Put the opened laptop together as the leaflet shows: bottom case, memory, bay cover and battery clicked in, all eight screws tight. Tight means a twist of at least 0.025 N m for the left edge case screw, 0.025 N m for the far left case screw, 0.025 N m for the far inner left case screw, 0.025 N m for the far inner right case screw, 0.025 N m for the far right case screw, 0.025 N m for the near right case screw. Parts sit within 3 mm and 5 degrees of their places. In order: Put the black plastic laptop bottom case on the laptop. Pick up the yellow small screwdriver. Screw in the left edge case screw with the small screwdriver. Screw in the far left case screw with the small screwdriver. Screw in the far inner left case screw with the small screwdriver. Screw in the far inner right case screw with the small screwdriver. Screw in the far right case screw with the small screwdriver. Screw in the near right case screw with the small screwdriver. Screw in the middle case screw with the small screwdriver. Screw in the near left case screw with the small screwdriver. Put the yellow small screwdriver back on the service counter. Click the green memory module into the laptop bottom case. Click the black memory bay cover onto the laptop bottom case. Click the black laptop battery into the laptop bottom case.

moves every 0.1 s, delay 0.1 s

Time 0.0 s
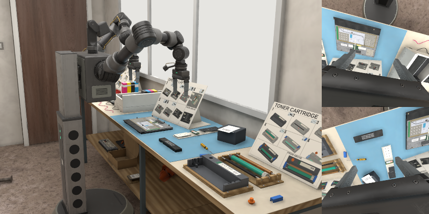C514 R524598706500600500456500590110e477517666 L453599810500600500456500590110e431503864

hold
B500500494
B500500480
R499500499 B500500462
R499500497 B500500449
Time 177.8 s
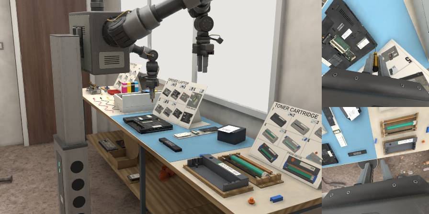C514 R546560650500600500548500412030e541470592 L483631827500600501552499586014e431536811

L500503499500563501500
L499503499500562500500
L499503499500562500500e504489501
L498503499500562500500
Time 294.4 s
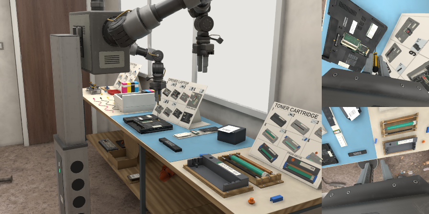C514 R546560650500600500548500412030e541470592 L493631808500600500565500576014e437541807

L501500501500439500500e502498500
L500501500500440500500
L500500501500440500500e501498500
L500501500500442500500
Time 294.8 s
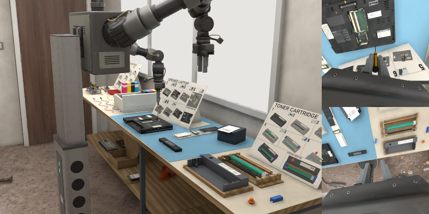C514 R546560650500600500548500412030e541470592 L493632808500600500486499599014e437541807

L500502501500462500500
L499504500500489500500
L500502500499521500500
L500502499500546500500e502491502
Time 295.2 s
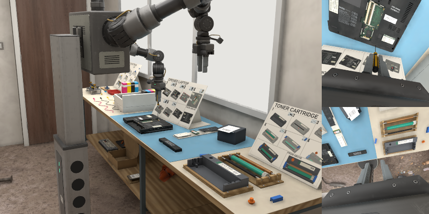C514 R546560650500600500548500412030e541470592 L493632809500600501448499586014e437542806

L499503499500559500500
L499503499500562500500
L499503499500562500500
L500503499500563501500
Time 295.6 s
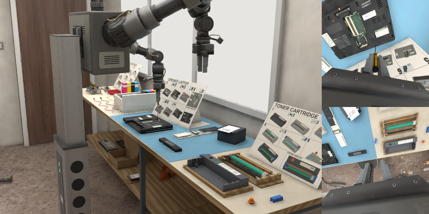C514 R546560650500600500548500412030e541470592 L493632808500600500524500597014e438538807

L500503499500563501500
L499503499500562500500
L499503499500562500500
L499503501499562500500
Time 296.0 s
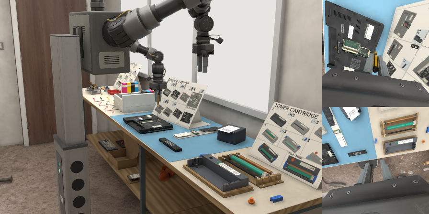C514 R546560650500600500548500412030e541470592 L493632808500600501589500545014e440535807

L499503501499561500500
L499503500500562500500e505487500
L499503500500563500500
L499503500500562500500
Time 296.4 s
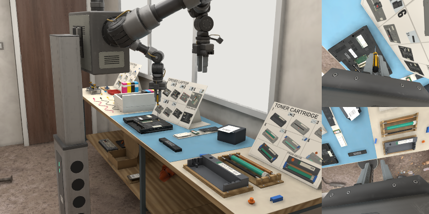C514 R546560650500600500548500412030e541470592 L492632808500600500593500463014e441530808

L499503500500563500500
L500503500500562500500
L500503501499563500500
L500503501499563500500e503492498
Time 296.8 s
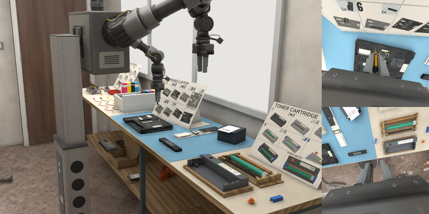C514 R546560650500600500548500412030e541470592 L492632808500600501533501405014e444525807

L500503500500562500500e499500500
L500503500500563500500
L500503501499563500500e498501500
L500503501499559500500e498501500
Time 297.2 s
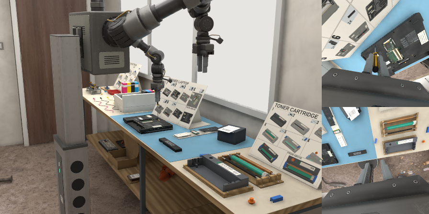C514 R546560650500600500548500412030e541470592 L492632809500600501449501414014e445523807

L500503501499538500500
hold
L500503499500504500500
hold
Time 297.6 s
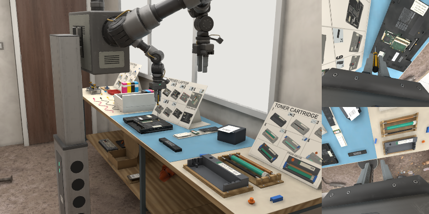C514 R546560650500600500548500412030e541470592 L492632809500600500418500443014e445523807

hold
L500500500
L500498500499497500500
L500498500499477500500
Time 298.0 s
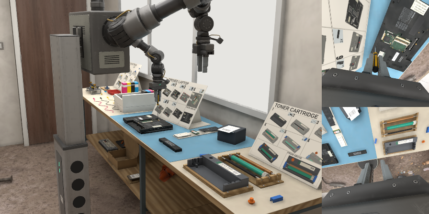C514 R546560650500600500548500412030e541470592 L492632809500600501417500444014e445523807

L500498499500455500500
L499499499500442500500
L499499499500440500500
L499500500500439500500
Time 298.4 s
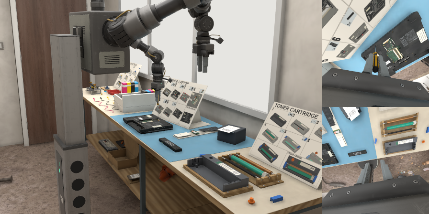C514 R546560650500600500548500412030e541470592 L492631809500600500466500406014e443526807

L499500499500439500500
L499500499500439500500
L500500499500440500500
L500500499500440500500
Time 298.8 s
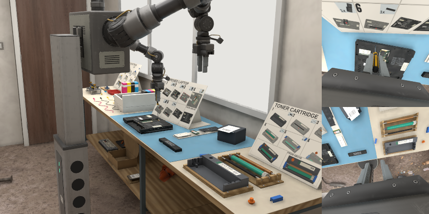C514 R546560650500600500548500412030e541470592 L492631808500600500549500413014e439531808

L501500499500439500500
L501500500500439500500
L501500500500439500500
L500500500500440500500
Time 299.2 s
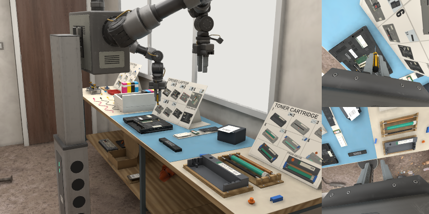C514 R546560650500600500548500412030e541470592 L492631808500600500598500480014e438536808

L501500500500439500500e500508498
L501500500500440500500
L501500499500439500500e501503499
L501500499500439500500
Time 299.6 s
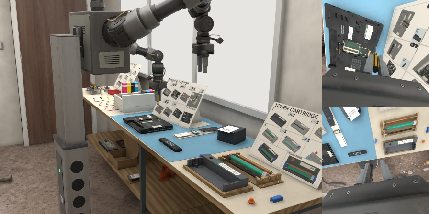C514 R546560650500600500548500412030e541470592 L493631808500600500580500560014e437540807

L501500500500439500500e502501499
L500501502499439500500e501500499
L500500501500439500500e501497500
L500500501500439500500
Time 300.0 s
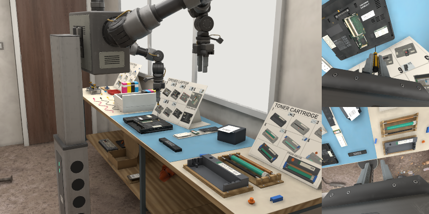C514 R546560650500600500548500412030e541470592 L493632809500600500506500600014e437541807

L500500500500443500500e500500500
L499502500500462500500
L500503500500488500500
L500503500500521500500
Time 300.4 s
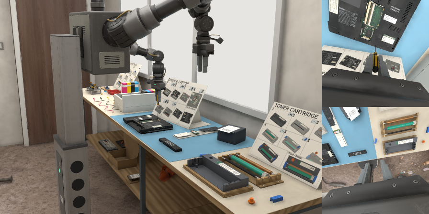C514 R546560650500600500548500412030e541470592 L493632809500600501445499584014e437541807

L500503500499546500500e503491501
L499503499500559500500
L499502499500562500500
L499502499500562500500
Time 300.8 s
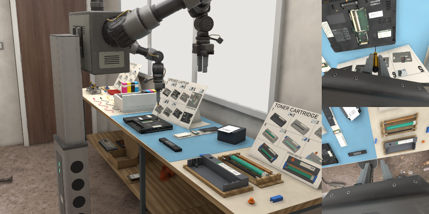C514 R546560650500600500548500412030e541470592 L493632808500600501503499600014e438538807

L500503499500562501500
L499503499500562500500
L499503499500562500500
L499503499500562500500
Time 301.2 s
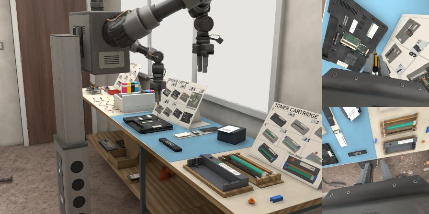C514 R546560650500600500548500412030e541470592 L493632808500600500578500563014e440534807

L499503500500562500500
L499503500500563500500e505487500
L499503500500562500500
L499503500500563500500
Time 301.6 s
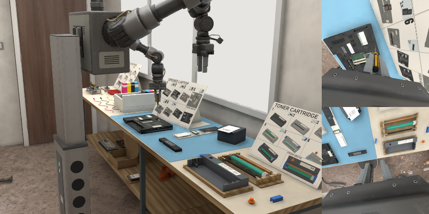C514 R546560650500600500548500412030e541470592 L492632808500600500598500483014e441530808

L499503500500562500500
L499503500500562500500
L499503500500562500500
L500503500500562501500e503497498
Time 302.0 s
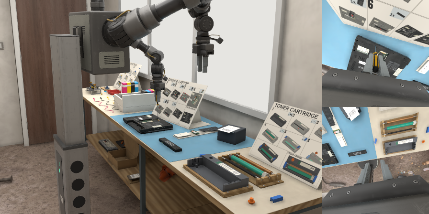C514 R546560650500600500548500412030e541470592 L492632808500600501551501414014e443525807

L501503501499562501500
L501503501499561501500e500503499
L500503501499563500500
L499503501499562499500e497503502
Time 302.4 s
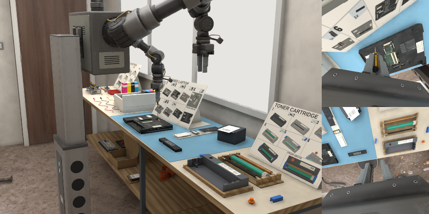C514 R546560650500600500548500412030e541470592 L492632809499600501469500405014e445523806

L500503501499559499500
L500503500500538500500
L500503499500517500500
hold
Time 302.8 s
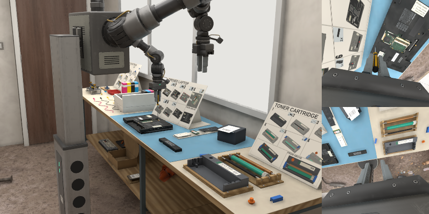C514 R546560650500600500548500412030e541470592 L492632809500600501418500443014e445523807

hold
hold
hold
hold
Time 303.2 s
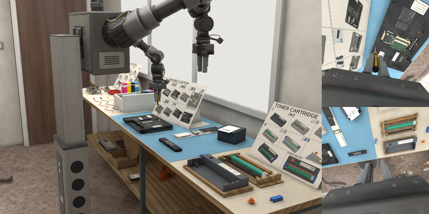C514 R546560650500600500548500412030e541470592 L492632809500600501417501444014e445522807

L500500500
L500498500499496500500
L500497500499477500500
L500498499500455500500
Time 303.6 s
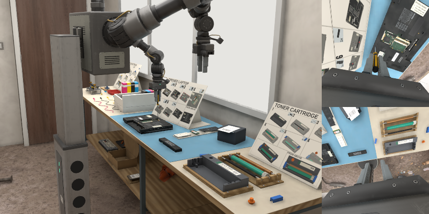C514 R546560650500600500548500412030e541470592 L492632809500600500420500440014e445522807

L498500499500443500500
L499500499500439500500
L500500499500439500500
L500500499500439500500
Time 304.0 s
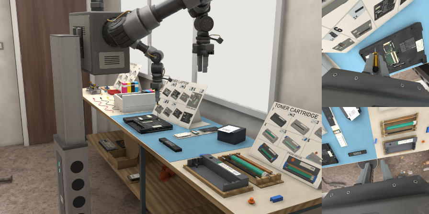C514 R546560650500600500548500412030e541470592 L492631808500600500487500401014e442527808

L500500499500439500500
L500500499500440500500
L501500499500440500500
L500500499500439500500
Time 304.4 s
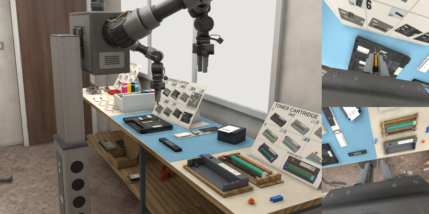C514 R546560650500600500548500412030e541470592 L492632808500600500566500425014e439532808

L501500499500439500500
L501500500500439500500
L501500500500439500500
L501500500500440500500e498507498
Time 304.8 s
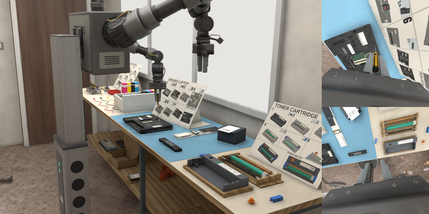C514 R546560650500600500548500412030e541470592 L493632808500600500600500501014e438537808

L501500500500439500500
L501500500500439500500
L500500500500439500500e499503499
L500500502499440500500
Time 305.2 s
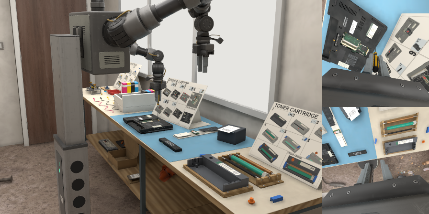C514 R546560650500600500548500412030e541470592 L493632808500600501565500576014e437541807

L501500501500439500500e500500499
L500501500500439500500e500501499
L500500501500439500500e500499500
L500500501500442500500
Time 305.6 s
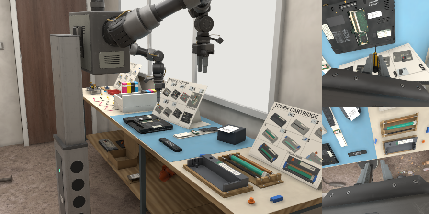C514 R546560650500600500548500412030e541470592 L493632808500600500486500599014e437541807

L500502500500463500500
L500504500500489500500
L500503500500521500500e500494501
L500503499500546500500
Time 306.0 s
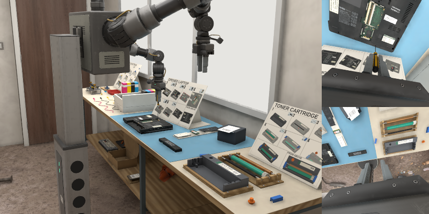C514 R546560650500600500548500412030e541470592 L493632809500600500448500586014e437542806

L500503499500559500500
L499503499500562500500
L499503499500562500500
L499503499500562500500
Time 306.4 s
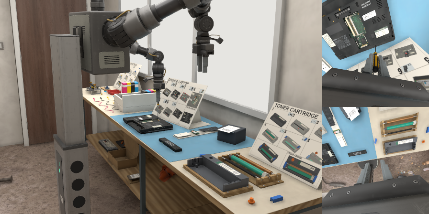C514 R546560650500600500548500412030e541470592 L493632808500600501524500597014e438538807

L499503500500563500500
L499503500500562500500
L499503500500562500500
L499503500500562500500
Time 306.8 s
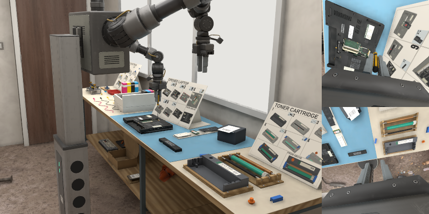C514 R546560650500600500548500412030e541470592 L493632808500600500589500545014e439535808

L499503500500562500500
L499503500500562500500e509487499
L499503500500562500500
L499503500500563500500
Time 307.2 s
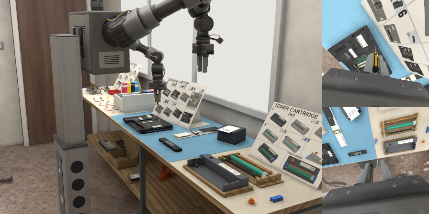C514 R546560650500600500548500412030e541470592 L492632808500600500593500462014e441530808

L500503501500562500500
L500503501500562500500
L500503500500562500500
L500503500500562500500e504493498
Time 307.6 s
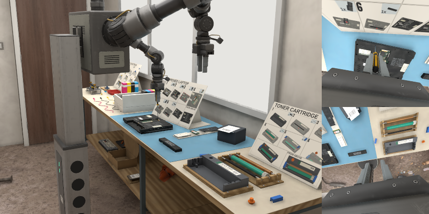C514 R546560650500600500548500412030e541470593 L492632808500600500532500405014e444525807

L500503500500562500500e500501500
L500503501499563500500
L500503501499563500500e499504501
L500503501499558500500
